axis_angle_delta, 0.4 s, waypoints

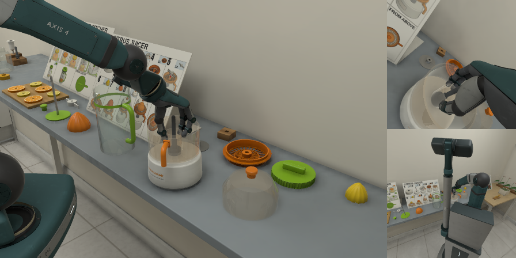R 378 269 975, 0 0 -100, 79 62 0, 35, tips 14 21 124, 24 71 125, 7 71 125. Base. Camera 478 -564 1398, -5 90 -44, 100 6 -1

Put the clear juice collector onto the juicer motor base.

position: 0.0 0.0 -0.7; rotation: -0.84 -0.23 -0.49 0.1; gripper: 3.4; thumb: 0.0 -0.1 0.0; index: 0.0 0.1 0.0; middle: 0.0 0.0 0.0
base: 0.0 0.0 0.0
